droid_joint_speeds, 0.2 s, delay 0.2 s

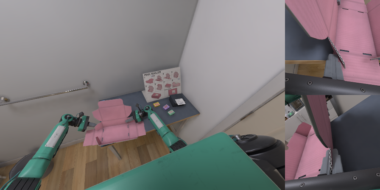R joints 15 4 -10 68 -101 78 -72, 568 -35 809, 4 95 -32, 93 -16 -35, 2. L joints 30 28 -32 63 -91 83 85, 600 211 819, -13 -76 -64, -99 17 0, 0. Torso joints 764. Base. Camera 131 -25 1556, 66 -23 -72, -33 -94 0

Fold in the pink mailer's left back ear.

[0.00, 0.00, 0.00, 0.00, 0.00, 0.00, 0.00, 1.00, -0.04, -0.08, -0.08, 0.18, -0.08, -0.12, 0.20, 1.00, 0.000, 0.000, 0.000, 0.00]
